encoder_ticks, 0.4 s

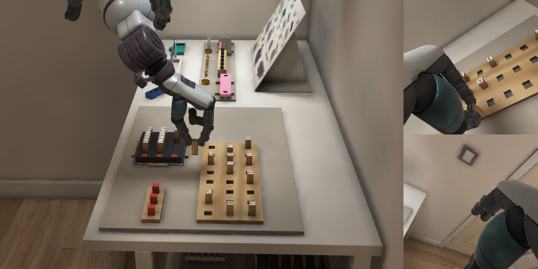R joints 99 50 -64 114 -114 94 -123, 669 -182 523, 0 0 -100, 100 0 0, 119, tips 21 -14 152, 30 130 154, 6 130 155. L joints 98 47 -117 107 36 -61 96, 698 220 107, 1 2 -100, -97 -23 -1, 1, tips 21 -42 153, 24 -73 155, 9 -55 80. Torso joints 552. Camera 983 -1036 768, -19 87 -45, 98 21 -1
3174,2617,1315,3342,749,3119,652,119,21,-14,152,30,130,154,6,130,155,3163,2584,721,3261,2462,1351,3142,1,21,-42,153,24,-73,155,9,-55,80,552

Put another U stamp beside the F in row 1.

3173,2617,1314,3342,749,3119,652,119,21,-14,152,30,130,154,6,130,155,3172,2713,694,3332,2426,1376,3122,0,22,-50,151,25,-66,152,9,-56,79,552
